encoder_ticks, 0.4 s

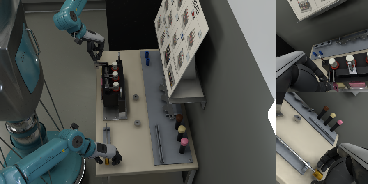R joints 9 61 -38 118 17 -54 57, 398 -309 28, 0 0 -100, 100 0 0, 32, tips 15 23 124, 24 71 125, 7 71 125. L joints 76 28 -87 132 45 -111 130, 375 86 191, -2 -19 -98, -85 -51 12, 0, tips 15 -37 125, 16 -56 126, 6 -44 65. Torso joints 359. Base. Camera 447 -846 1075, 7 64 -77, 100 -9 2
2150,2742,1610,3392,2241,1433,2698,32,15,23,124,24,71,125,7,71,125,2913,2371,1055,3555,2554,784,3529,0,15,-37,125,16,-56,126,6,-44,65,359,0,0,2048

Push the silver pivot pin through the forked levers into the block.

2151,2741,1610,3392,2241,1432,2698,25,15,28,124,24,67,125,7,66,125,2911,2371,1057,3554,2555,785,3526,0,16,-45,123,17,-47,124,6,-44,65,359,0,0,2048
